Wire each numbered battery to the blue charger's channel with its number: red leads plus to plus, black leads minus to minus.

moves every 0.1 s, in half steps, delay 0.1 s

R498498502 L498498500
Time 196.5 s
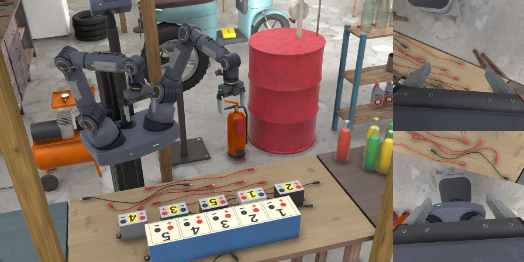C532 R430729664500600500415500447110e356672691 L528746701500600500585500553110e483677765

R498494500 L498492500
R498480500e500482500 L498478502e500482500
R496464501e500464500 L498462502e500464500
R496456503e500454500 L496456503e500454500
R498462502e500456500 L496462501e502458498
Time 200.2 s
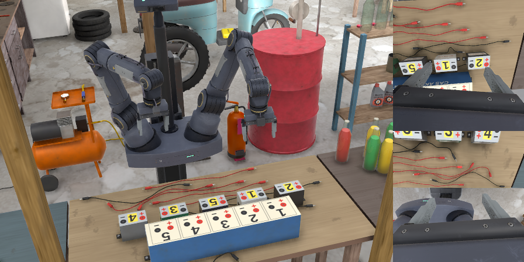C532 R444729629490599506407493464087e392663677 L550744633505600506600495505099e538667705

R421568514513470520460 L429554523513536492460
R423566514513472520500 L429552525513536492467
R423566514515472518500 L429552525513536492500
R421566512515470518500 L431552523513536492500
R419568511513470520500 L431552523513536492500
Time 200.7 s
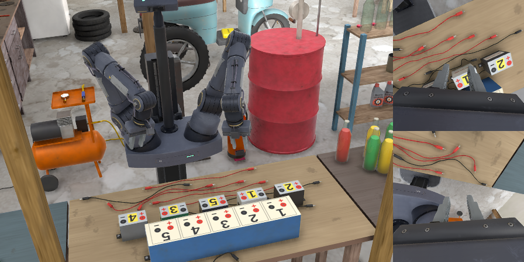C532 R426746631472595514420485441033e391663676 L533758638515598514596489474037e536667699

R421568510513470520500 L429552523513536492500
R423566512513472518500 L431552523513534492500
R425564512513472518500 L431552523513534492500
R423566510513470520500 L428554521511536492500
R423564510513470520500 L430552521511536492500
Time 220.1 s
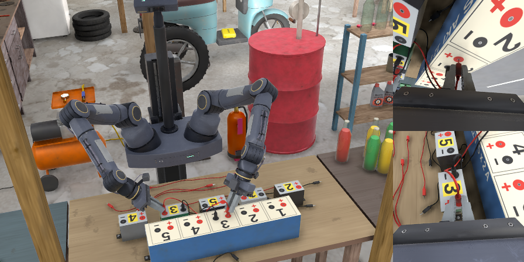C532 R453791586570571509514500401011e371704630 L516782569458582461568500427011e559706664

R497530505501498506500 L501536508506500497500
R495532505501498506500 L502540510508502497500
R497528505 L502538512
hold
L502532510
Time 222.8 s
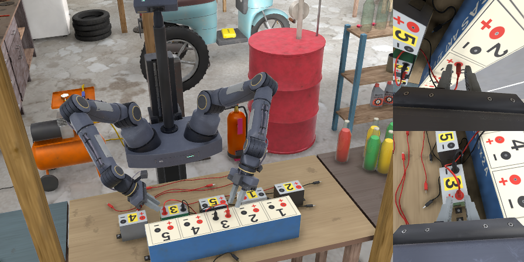C532 R448787586563577509514500401024e372699633 L523779576465587465567498426025e560702668

R511468529492498538500 L567496577519510467500
R520480535492498538500 L565500577519510467500
R522488539494498537505 L565500577519510465504
R525496541493498535500 L564500575517510467500
R523502543493498535500 L565500577517510467500e492472526
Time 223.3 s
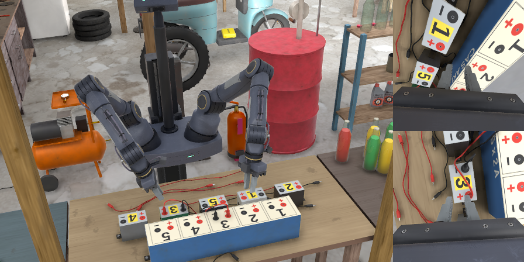C532 R451781593537593505516499401024e388683640 L538779594487597481559492420025e556690677

R523508541493498535500 L565500577519508467500e492476524
R523514541494498537500 L564498575519508467500
R520520539494498537500 L564498575519510467500
R520524535494498537500 L564498575517510467500
R517528534493498535500 L564502575517510467500
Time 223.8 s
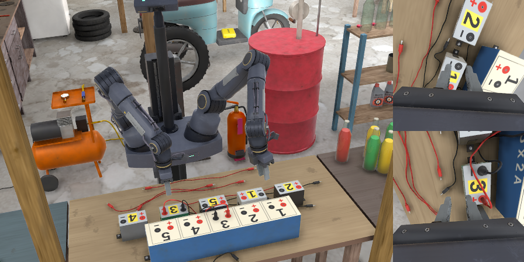C532 R458785604501600499519498402029e407677643 L557779616519598498547489413029e553682684

R515532532491498536500 L562506573517510467500
R513534530491498536500 L559516570519510467500
R512536528494498537500 L557528568519508465500
R512536526494500537500 L554542560519508465500
R510536527491498536500 L547552555517510467500
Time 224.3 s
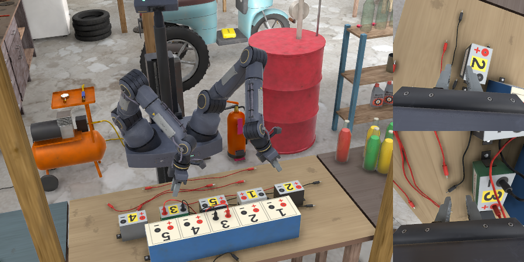C532 R462794612468594492521499402029e431681644 L574783634548587511537491407029e551679686

R510538525491498536500 L542560548517510467500e510540448
R510538525493498535500 L537564543517510467500e512552435
R510538523493498535500 L534568539517510467500
R507538521493498533500 L530568536517510467500
R504538516496500527500 L520560525514506474500
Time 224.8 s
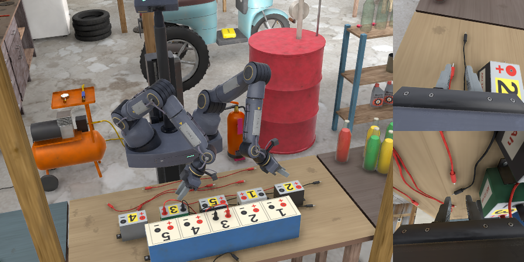C532 R465804618440578485523499403029e455694646 L585801646572567518526497404029e552690672

R502534510497500519500 L510548515507504483500
R499522506 L503528508505502491500
hold
L496498501500500500500
hold
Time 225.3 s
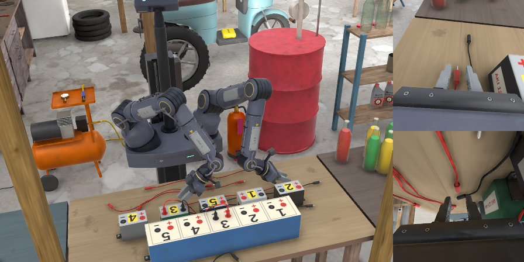C532 R466810620431571483523500403029e465704648 L587809649580557519524500403029e552702661

R498502500 L498502500
R498518500 L496518503
R498534502500500500471 L496532503500502500471
R498534502 L496532503
R496522503 L496522503
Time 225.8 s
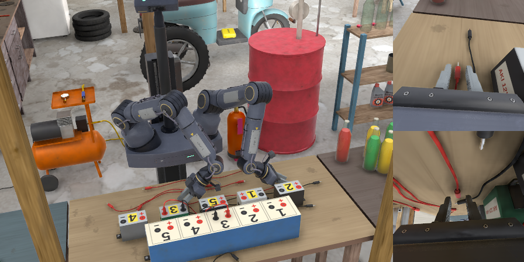C532 R466814620431571484523500403029e466707647 L587814649580557519523500403029e553705659

R496510501 L496510503
hold
hold
hold
hold
hold
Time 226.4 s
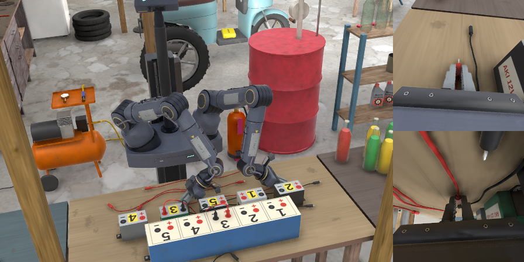C532 R466816620431571484523500403011e467709646 L587816649580557518523500403011e553708657

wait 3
R500484500 L489472496496496503500
R500466498501500496500 L480444491493494505500
R495454497502500486500 L467422481483488509500e493430546
R488456490503500477500 L457418472478480514500e492428556
R485456484506502473500 L450410463474476516500e489428558
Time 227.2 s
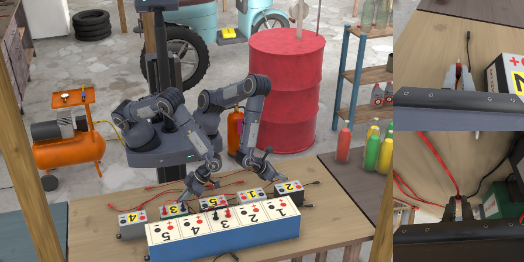C532 R466810619436575484523499403011e464703647 L582805646576563519529493405011e552699663

R481458483508502470500 L448414462474478516500e485436557
R481458481505502469500 L447414460472478516500
R479460479504502471500 L449416459472478516500
R478460477506502471500 L447412458472476516500
R476460477506502471500 L447414458474476516500
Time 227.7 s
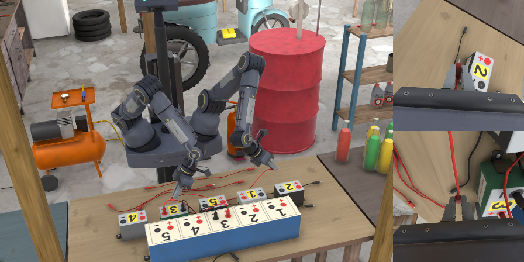C532 R461799613458590489522498402011e444687644 L569782635561578515550477417011e547682678

R476460477506502471500 L447416458474478516500
R479460479506500471500 L447416458472478516500
R479462479506500471500 L442420454472478516500
R476460477506502471500 L437426449472478518500
R476462475506502471500 L428440440472478518500
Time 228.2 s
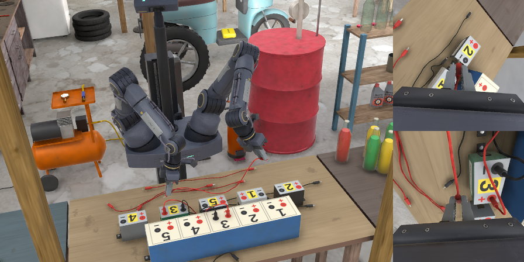C532 R456789607483598494520498402011e421678643 L554761623546589506570468436011e543674688

R476466475506502471500 L423456435474478516500
R473468472505502469500 L416472428472476516500
R471470470505502469500 L416486428472478516500e490514459
R469474470506502471500 L414494426472478516500
R469478470506500471500 L416500428472478516500
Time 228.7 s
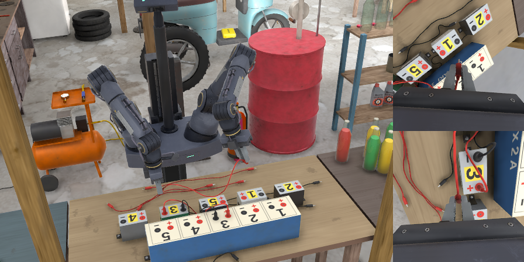C532 R449780600510599500518498402011e400676645 L533752604532594491586467460011e539675682

R467482469506500471500 L414500426472478518500
R467486467506502471500 L416500426472478518500
R467492467506502471500 L416502426470478517500
R467496467506502471500 L418508428472478516500
R467498467506502471500 L418518428472478516500
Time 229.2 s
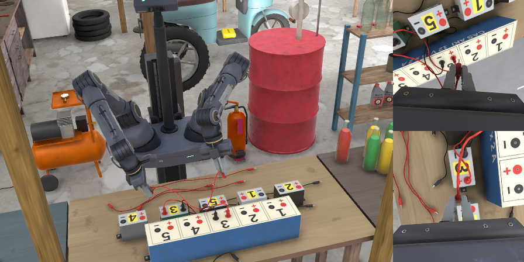C532 R440777590536593505516499401011e385680645 L511753584521594473596475487011e532679671

R467504467506502471500 L420528429472478516500
R469514470506500471500 L429544436470478517500
R472520474503500469500 L439560443470478517500e467530457
R481530481504502471500 L451578457472478516500e470532460
R490538487504502473500 L465586469474480516500e467528467
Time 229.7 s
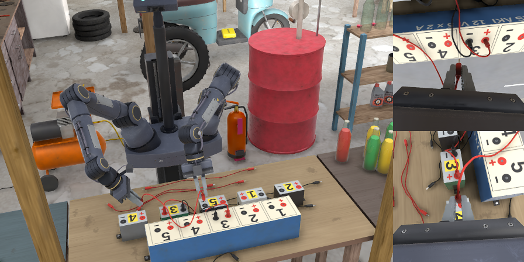C532 R432780582560580508515499401011e372691639 L492764567515588454599489512011e521685659

R499538496505502479500 L483576482480486513500
R502532500502502488500 L495560495487490508500
R503518504501500496500 L503532504493496505500
hold
L505498503500500500500
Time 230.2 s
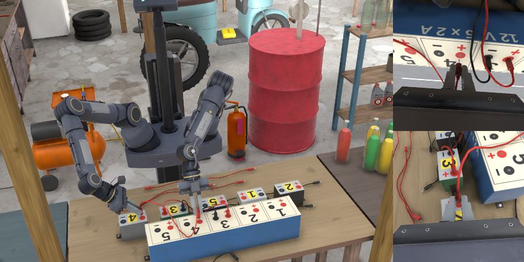C532 R431788581570571510514500401011e366702635 L488780563513582444597500523011e515690653

hold
hold
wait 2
L503500504
R505496503 L505500503
hold
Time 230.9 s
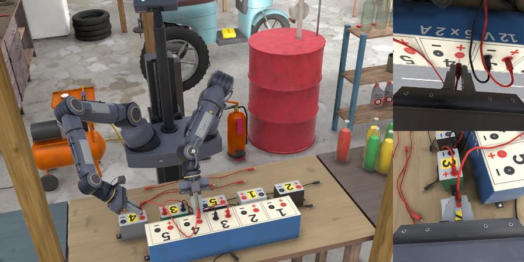C532 R431788581570571510514500401011e366702635 L488779563513582445597500523011e515690653

hold
hold
R500504502 L501502504
R500510502 L501508504
R500512502 L501512504
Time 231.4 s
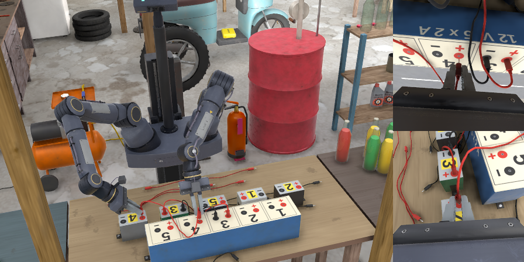C532 R432788581570571510514500401011e366702635 L489780563513582445597500523011e515690653

R500512502 L501514504
R501518504 L503520506502500500500
R499524504498500502500 L503528508504498499500
R499528504499500506500 L505536507506498501500
R497528505 L505540509508498501500
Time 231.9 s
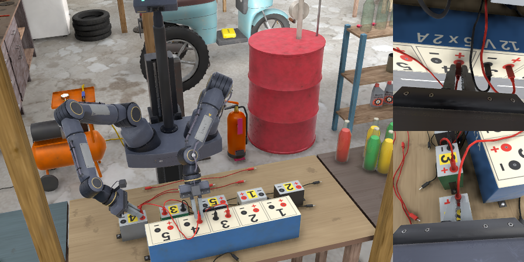C532 R431794581569571510514500401008e365704633 L489784563513582445597500523011e514691652

R497522507 L506536511
hold
hold
hold
R499506504502498502500 L505514505504500499500
R500496502502500500500 L502500502500502500500
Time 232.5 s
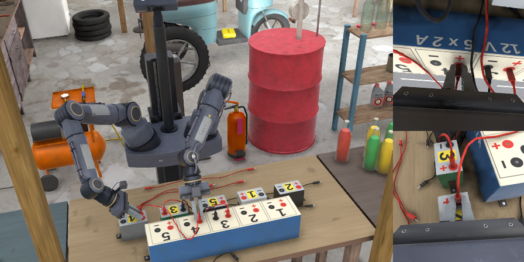C532 R431795581569572509514499401011e366706632 L489786564513582445597500523011e513692651

R500494502500500498500 L502496502
hold
R500494502500500500500
hold
hold
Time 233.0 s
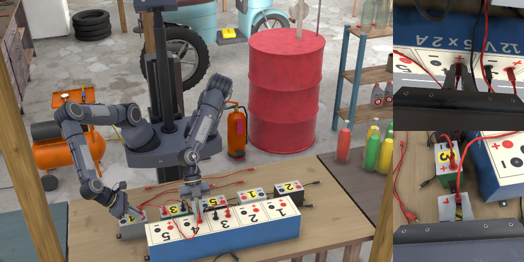C532 R431795581570571510514500401011e365706633 L489786564513583445597500523011e514692652

R500496502500500500513 L502496502498500498513
L502498502
R500498502
hold
hold
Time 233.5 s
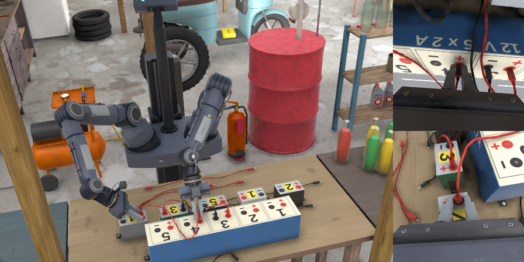C532 R431795581570571510514500401024e365705633 L489786564513582445597500522011e513691652

R503500504
hold
hold
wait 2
R492486501 L498476514502500500500
R484472500498500500500 L496448525504504497500
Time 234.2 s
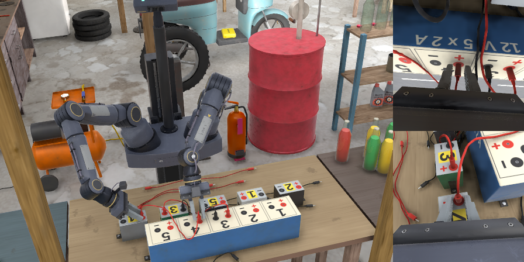C532 R431795581570571510514501401024e365706633 L489785564513582444597499523024e513691652

R486452504497500507500 L496414529511512492500
R498442510496500515500 L500400526520518485500
R517438516493500521500 L516394524526522482500e534484521
R532444523494500525500 L533404527528524482500
R547452527494500525500 L563428541526524482500
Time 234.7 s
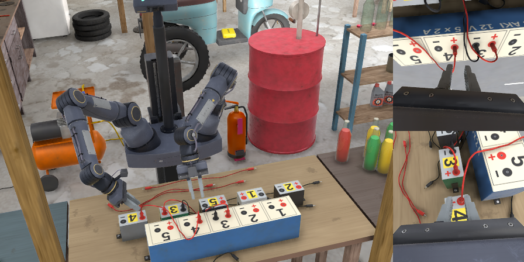C532 R431782583561579507514498401024e368695638 L490762570516588455599486508024e519684659

R553464530494500525496 L583458554526522482509
R558474534494500525500 L597480562526522482500
R562482535492500526500 L601496565526524482500
R562490535492500526500 L603504565526524482500
R562494537494500525500 L601508563526522482500
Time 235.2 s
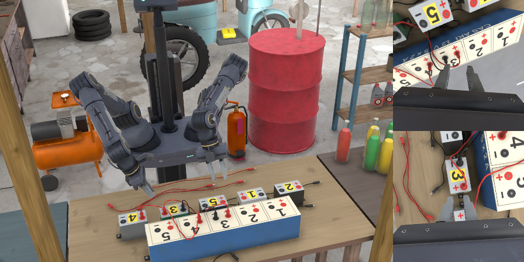C532 R445775591542591502514495401020e382681645 L512755584523593472594472482033e530679668

R562498537494500525500 L601516563526522482500
R564500535494500525500 L599526564526524482500e537500527
R562500535494500525500 L597534562526524482500e534504521
R562500535492500526500 L594540560525524480500e529506516
R562500537492500526500 L592544559525522480500
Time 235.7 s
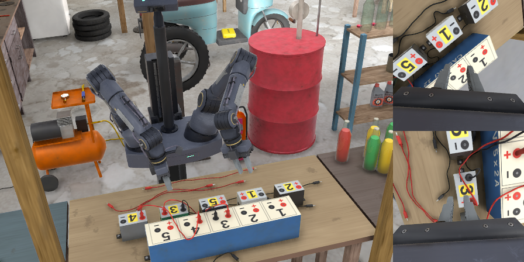C532 R462775599520598496516493402020e399675646 L538761600533593488582465456033e539678677

R562500537494500525500 L590546557526522482500
R562500535493500523500 L590548557526522482500
R562500535492500524500 L590548557524524482500
R558504534492500526500 L587546555524524482500
R558510534494500525500 L590546557525522480500
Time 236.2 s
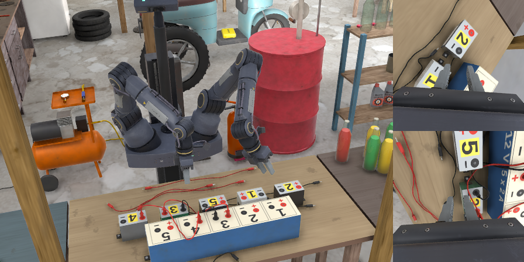C532 R478775608497599489518490402020e420675648 L562774615547588500564465432033e545679680

R556522534494500525500 L589548555525522480500
R551530531493502523500 L587546553524524482500
R547542529493500523500 L589546555524524482500
R540550524492500526500 L589544555524522482500e527526492
R529558520492500526500 L587544553526522482500e529530489
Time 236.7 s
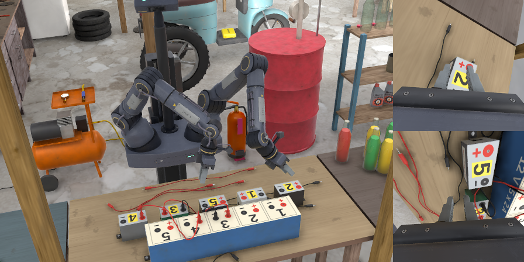C532 R492783616475595484520489403020e444682650 L586787629562578507543474413033e550683679

R525564516493500523500 L587544553525524480500e528532488
R520566513493500523500 L587544553525524480500
R518564513493500523500 L587544551524522482500
R516560514493500521500 L583546550524522482500
R512554510495500519500 L576550547522522482500
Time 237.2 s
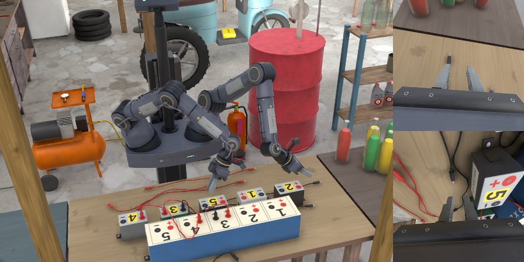C532 R499800620454586478522487403020e466699653 L610799643575565509520490403033e558692676

R505542505496500513500 L554548532516516487500
R500532502497500507500 L529540518511510490500
R498516502 L509520507
L501506504
hold
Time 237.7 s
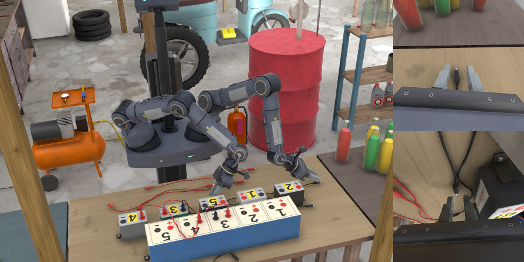C532 R500809621447581476523487404020e474711655 L621809649582557508509500400033e563702671

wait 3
R496500501 L496496501
R494500499 L494496501
hold
hold
L498498500
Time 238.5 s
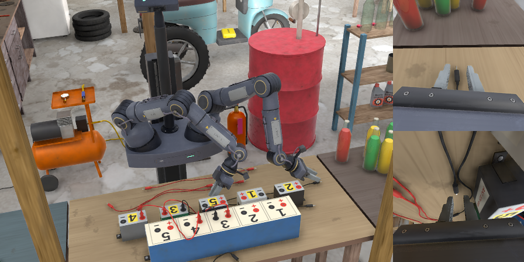C532 R500809621447581476523487404020e474711655 L620809649582557508509500400033e563702671

hold
R498506502 L498502500
R496524503500502500500 L496508503500502500500
R496534501 L496516503
R496530501 L496518503
R495520505503500504500 L496516503
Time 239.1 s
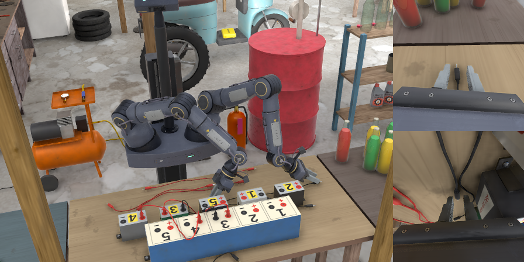C532 R500813621446581476523487403020e475714654 L620811649582557507509500400033e563704670

R494508511506502515500 L496512503
R495502517510502523500 L498510502
R495500517512502526500 L498508502
R494500515512500522500 L498506502500500500467
R495502509506500513500 L498504502
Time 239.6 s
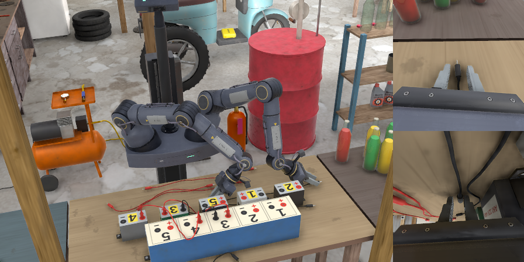C532 R499816623435574482523496403020e479723655 L620815649582557507509500400033e564707669

R496502503 L496502503
hold
L498498500
R498498502500500498480
hold
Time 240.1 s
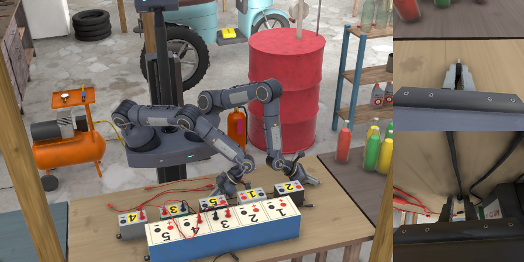C532 R499816624431570484523500403020e480728655 L620816649582557507509500400011e564708668

hold
hold
hold
hold
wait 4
R498484500 L492472499496496501500
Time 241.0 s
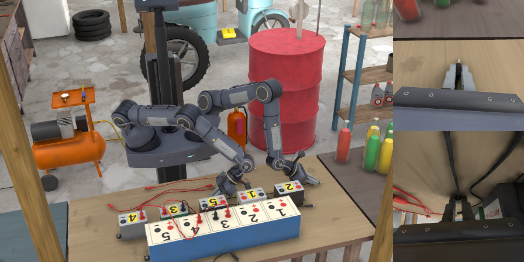C532 R499816624431571484523500403011e480727655 L620816649582557507509500400011e564708668

R498466500500500498500 L486442498492492503500
R490448498498502490500 L477416493485486506500e482430541
R478438491499506482500 L470402490477478510500e478422552
R470434486500508476500 L468398487475474510500e472424555
R465436483500506474500 L467396485473474510500
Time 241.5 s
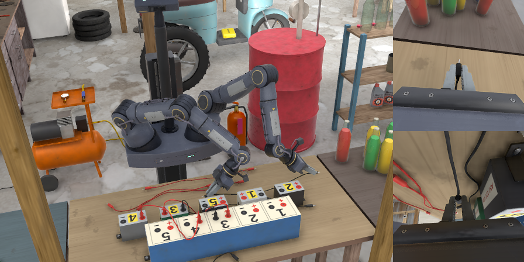C532 R496805622438577485520498402011e475715653 L615798647577563509521488403011e560694676

R461438482498506474500 L467396485473474510500
R461438482498508476500 L467398485473474510500
R460436480500508476500 L460398480473474510500
R458436478500506476500 L452404475473474510500
R458438480498506476500 L438422467473474510500
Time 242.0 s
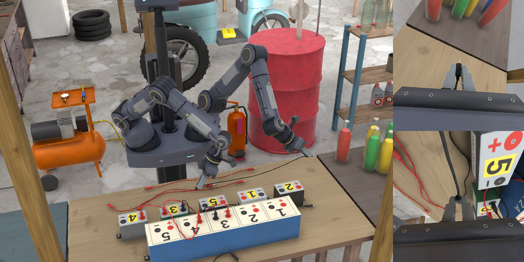C532 R487789617456589488513493401011e456692650 L606772642569572510545468416011e551678691

R458438480498506474500 L425440457473472510500
R458438478500506474500 L413462449473472510500
R458440478500506476500 L407482446473474510500
R454444479500508476500 L402494442473474510500
R448448476498508474500 L400498441473474510500
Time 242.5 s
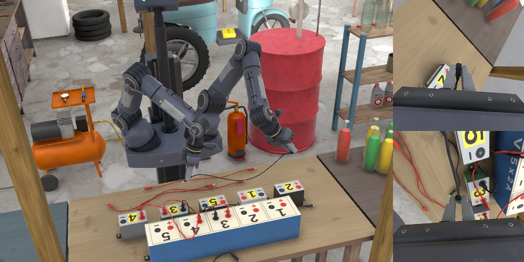C532 R476773611477597489505490401011e433677651 L585761629559580507566456440011e545673693

R443458472498506474500 L402500444473474510500
R441464471500506476500 L404502444473474510500e490510463
R439474469500506476500 L404500442473476510500
R436482465498508474500 L402500440473474510500
R432490466498508474500 L402500442471474511500
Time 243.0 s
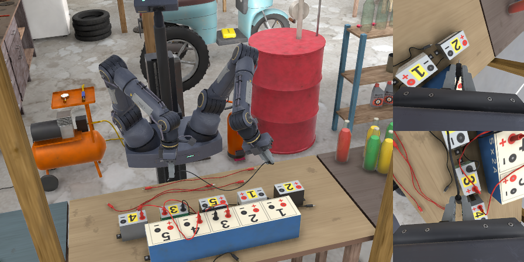C532 R461764603500599489497489401011e410669655 L559761613551586500582451469011e542675684

R432494466498506474500 L402502442471474511500
R432498466498506474500 L402504442471474511500
R432498466498506476500 L404504440473474510500
R432498466500506476500 L404506440473474510500
R434498466500506474500 L406508442471474511500e465520455
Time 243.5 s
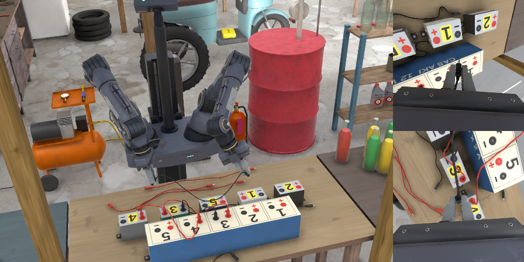C532 R445763595520597488489490401011e393669658 L536762599545589490589455498011e533678673

R434502466498508474500 L406508442471474511500
R434506468498508474500 L408508443471476511500
R434512468498506474500 L404510442471476511500
R436520467498506474500 L406510442471474511500
R443532470498506474500 L406508440472474512500
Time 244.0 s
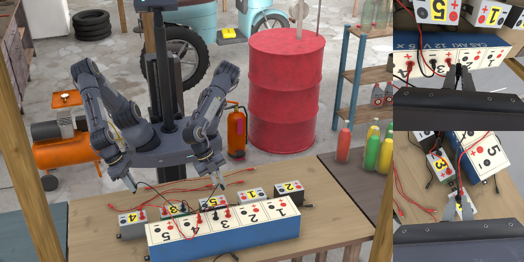C532 R428765585541590485481493402011e382672658 L511764583540589478590466529011e521683661

R449540473498506476500 L408508441471474511500
R456550476498506476500 L408510443471474511500
R462556480498506474500 L408516443473474510500e431548462
R476560488498506476500e460552462 L417530448473476510500
R489556494499506480500 L430546456473478510500
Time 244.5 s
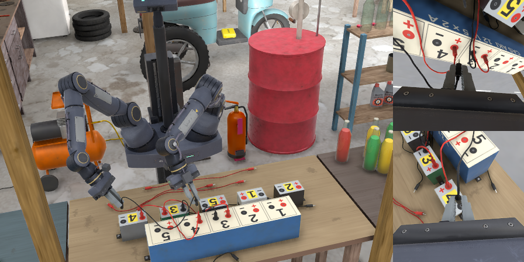C532 R414778577562576481473498404011e370683650 L484769566539585465580488559011e503692650

R498544498500504488500 L460552474479484507500
R500534502501502492500 L484548490487488506500
R503516504 L500528500
R503506504 L502510502
L503500504
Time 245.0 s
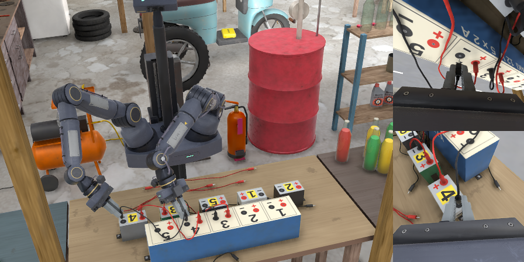C532 R413788576568570479471500404011e364692645 L476779560539582459573500568011e493701646

hold
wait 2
R503496504 L503498504
R505496503 L505498503
L505498503
hold
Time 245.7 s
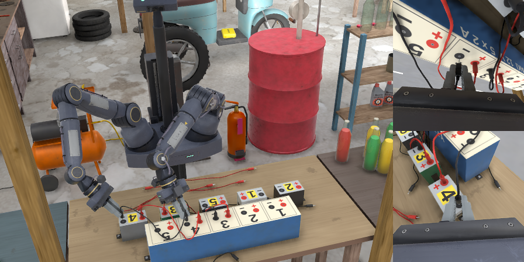C532 R413787577568570480471500404011e364692645 L477780561539582459573499568011e494701645

hold
R503504504 L501504504
R503510504 L501508504
R501512504 L500512502
R500512502 L500514502
R501516504500500502500 L501520504
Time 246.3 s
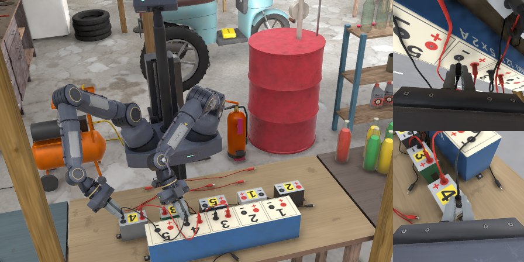C532 R413789577568570480471500404011e363693644 L476781561539582459573499568011e493702645

R501522504501500504500 L503526508502500502500
R499528506501500506500 L502536510507500503500
R499532506503500506500 L502544510
R497530507 L502540510509498503500
L502536510
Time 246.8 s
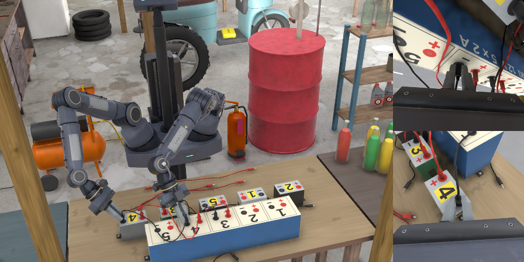C532 R413793577567571479471499404011e363695642 L476785561539582458573500568011e493703644

hold
hold
R501508504503500504500 L503514506504500501500
R503498504502500500500 L502498502500502500500
R502494502 L502494502
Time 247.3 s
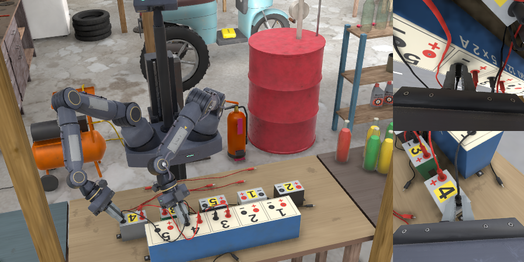C532 R413793577568571479471499404011e362696642 L476786561539582459573500569011e492704644

hold
hold
R503496504498500498513 L502496502498500498513
hold
hold
